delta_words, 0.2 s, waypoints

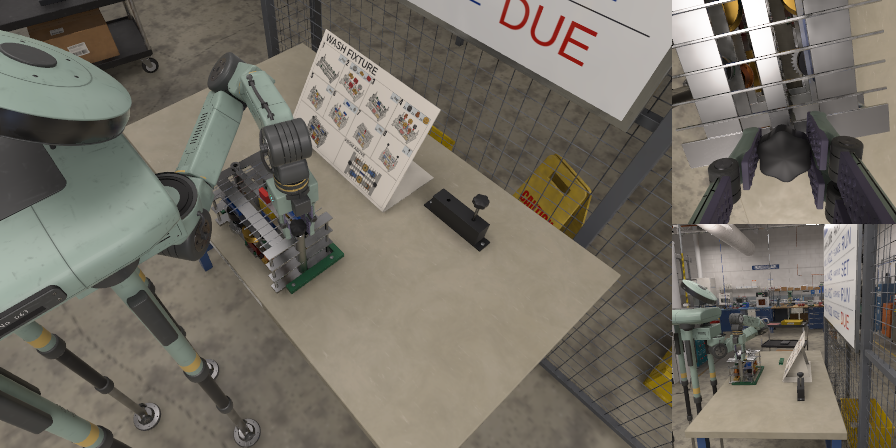R -83 780 553, 0 100 1, 89 0 46, 34. Base. Camera 958, 0 81 58, 100 0 0

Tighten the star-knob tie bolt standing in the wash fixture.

R right 1 near 4 cw 26 close 9 B500500500
